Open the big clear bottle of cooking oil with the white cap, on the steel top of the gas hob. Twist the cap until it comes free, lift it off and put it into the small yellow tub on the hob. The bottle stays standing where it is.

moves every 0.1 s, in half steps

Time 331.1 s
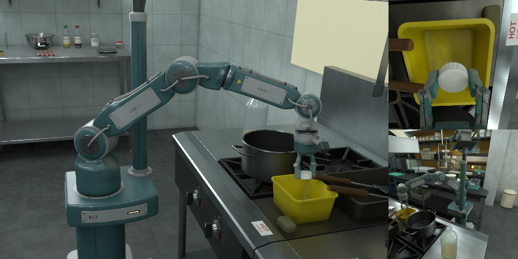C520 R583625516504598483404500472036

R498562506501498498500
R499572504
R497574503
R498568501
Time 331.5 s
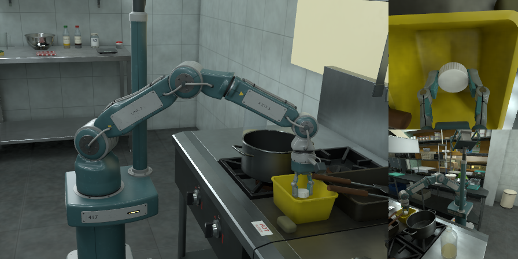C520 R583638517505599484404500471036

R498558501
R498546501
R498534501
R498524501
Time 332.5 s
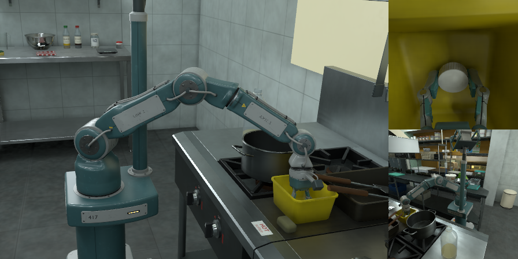C520 R583652517505599484404500471037

hold
hold
R498488499
R498472499
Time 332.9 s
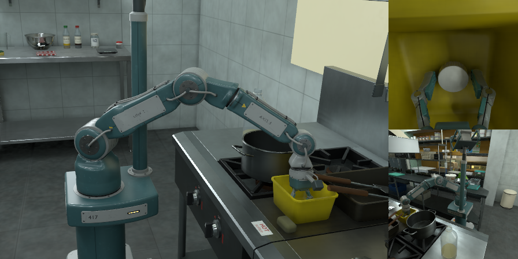C520 R583651517505599484404500471046

R498452501
R498436501
R498422501
R496412501
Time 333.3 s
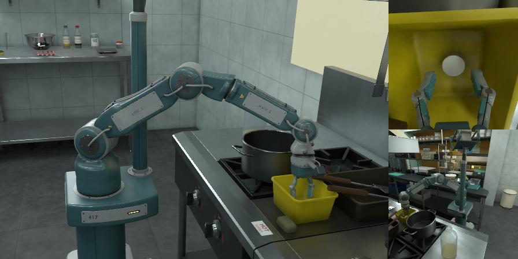C520 R584639517506599484404501471046

R494406500
R490404499
R482410497
R471420494
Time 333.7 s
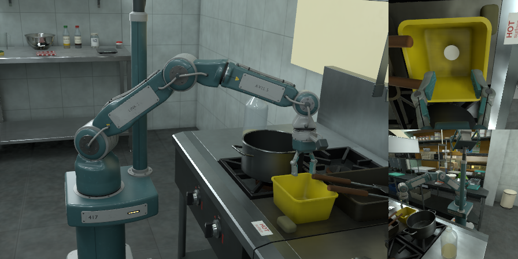C520 R582619516506598484404501471046

R467436493500500500524
R471452494
R480472496
hold
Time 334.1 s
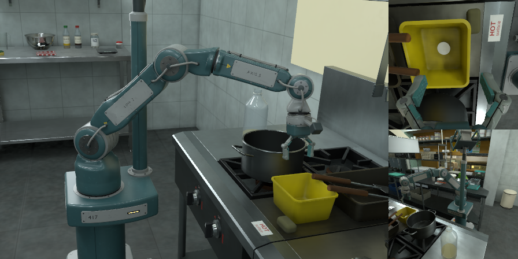C520 R576609515506598484404501471070

hold
hold
R498496501
hold
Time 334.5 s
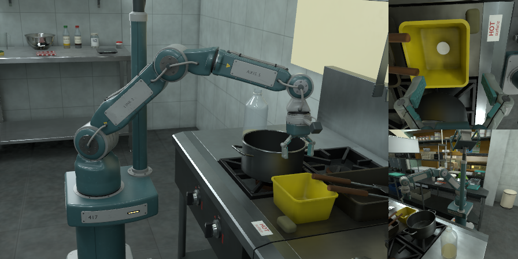C520 R576609515505599484404500471070

hold
hold
hold
hold
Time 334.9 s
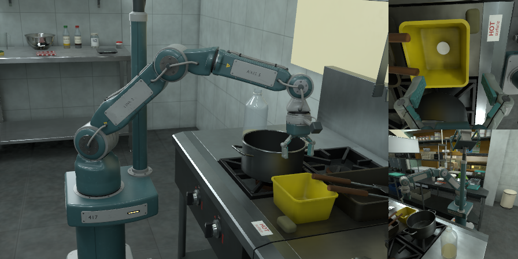C520 R576609515505598484404500471070

done
